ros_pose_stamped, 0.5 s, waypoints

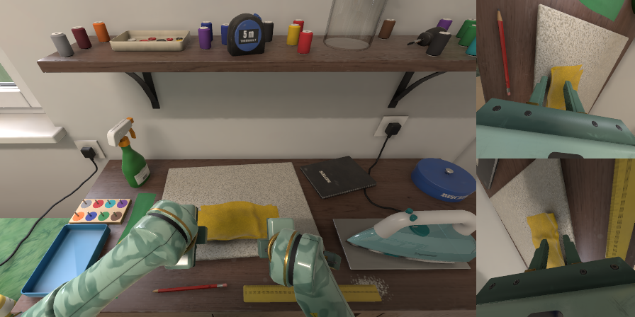R 404 -82 874, 56 2 -83, -83 -3 -56, 29. L 404 108 891, 44 1 -90, 90 2 44, 33. Base. Head 0 42. Camera 155 0 1365, 74 0 -67, 0 -100 0
right_pose: {position: {x: 0.4037, y: -0.0823, z: 0.8742}, orientation: {x: -0.688, y: 0.665, z: -0.200, w: 0.211}}
right_gripper: {position: 0.0291}
left_pose: {position: {x: 0.4042, y: 0.1076, z: 0.8912}, orientation: {x: 0.682, y: 0.696, z: 0.161, w: 0.156}}
left_gripper: {position: 0.0328}
base: {forward: 0.0000, left: 0.0000, turn_left: 0.000}
head: {pan: 0.001, tilt: 0.735}

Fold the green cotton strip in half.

right_pose: {position: {x: 0.3972, y: -0.0963, z: 0.8964}, orientation: {x: -0.697, y: 0.673, z: -0.172, w: 0.178}}
right_gripper: {position: 0.0321}
left_pose: {position: {x: 0.4224, y: 0.1815, z: 0.8916}, orientation: {x: 0.698, y: 0.703, z: 0.099, w: 0.094}}
base: {forward: -0.0001, left: 0.0000, turn_left: 0.000}
head: {pan: -0.001, tilt: 0.735}
